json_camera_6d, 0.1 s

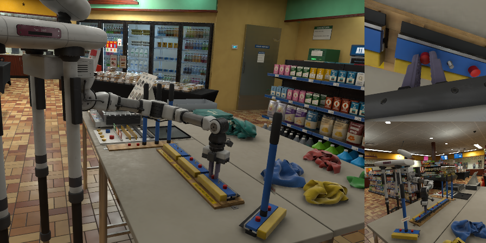R 138 235 1276, -7 96 25, 80 21 -56, 17. Base. Camera 583, 6 -97 -24
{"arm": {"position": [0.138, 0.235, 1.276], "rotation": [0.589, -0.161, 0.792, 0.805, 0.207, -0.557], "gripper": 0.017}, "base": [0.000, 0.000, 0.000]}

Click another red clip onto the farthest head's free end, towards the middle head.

{"arm": {"position": [0.138, 0.235, 1.276], "rotation": [0.589, -0.160, 0.792, 0.805, 0.205, -0.557], "gripper": 0.032}, "base": [0.000, 0.000, 0.000]}
